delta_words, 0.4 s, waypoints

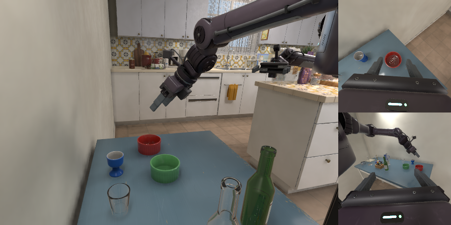R 434 60 815, -63 11 -77, -77 4 64, 110. L -25 168 603, -56 76 33, 50 0 86, 66. Camera 354, 1 31 95, 100 -3 0

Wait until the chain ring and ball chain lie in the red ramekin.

done
